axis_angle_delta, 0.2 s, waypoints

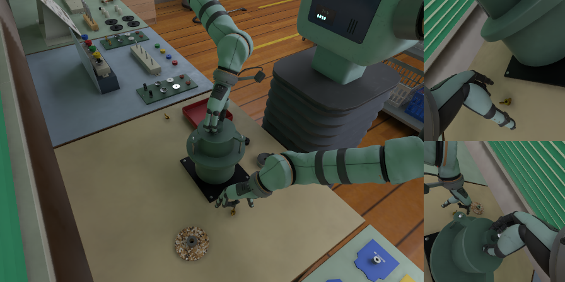R 461 1 204, -1 0 -100, 91 42 -1, 28, tips 12 20 104, 21 60 105, 5 61 105. L 501 156 43, 0 -1 -100, -86 51 -1, 58, tips 13 8 104, 14 -88 104, 5 -37 69. Base. Camera 761 421 686, -38 -57 -73, -84 54 2

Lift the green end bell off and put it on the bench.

right position: 0.0 -0.1 0.0; rotation: -0.49 0.21 -0.84 0.1; gripper: 1.3; thumb: 0.3 2.6 -0.9; index: -0.2 -1.3 -0.3; middle: 0.0 -1.4 -0.5
left position: 0.0 0.0 0.0; gripper: 6.0; thumb: 0.0 0.3 -0.1; index: 0.0 -0.1 0.0; middle: 0.0 0.0 -0.6
base: 0.0 0.0 0.0
